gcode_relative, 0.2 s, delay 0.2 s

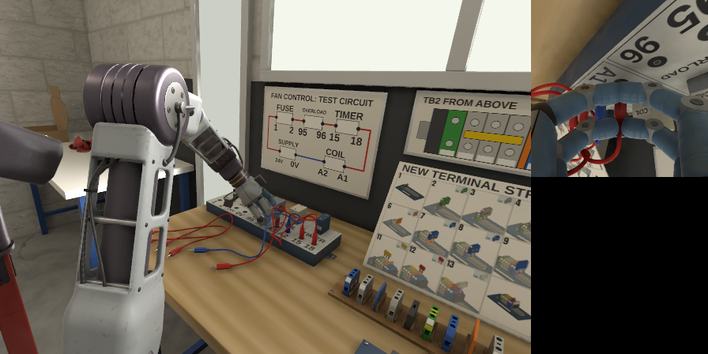R 822 140 869, 44 -50 -75, 76 65 1, 0, tips 18 -4 131, 18 5 131, -18 9 131, -18 -9 130. Base. Camera 247 -312 1246, 72 62 -32, 66 -75 5

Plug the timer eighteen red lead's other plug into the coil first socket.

G91 G1 X0.8 Y-0.3 Z-5.9
